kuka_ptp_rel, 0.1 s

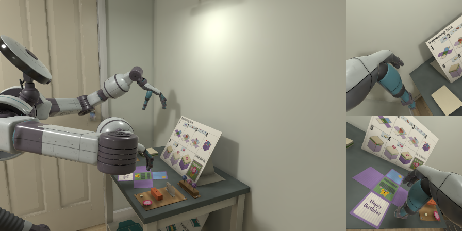R joints 121 44 -97 135 43 -93 101, 612 -75 877, 6 -1 -100, 99 -15 6, 92, tips 22 1 154, 34 114 155, 9 114 155. L joints 107 54 -46 95 62 -90 30, 834 370 1098, 0 0 -100, -100 0 0, 119, tips 22 14 152, 30 -130 154, 6 -130 154. Torso joints 347. Base. Camera 351 -1244 1400, 35 91 -21, 93 -36 2

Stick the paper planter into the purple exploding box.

R: PTP_REL {A1 0.43, A2 3.83, A3 -0.48, A4 0.09, A5 -0.14, A6 3.83, A7 -4.22}
R: GRIP(74.4)
R: SET_thumb({thumb_x 0.0, thumb_y 2.9, thumb_z 0.0})
R: SET_index({index_x 0.0, index_y -3.2, index_z -0.1})
R: SET_middle({middle_x 0.0, middle_y -3.6, middle_z 0.0})
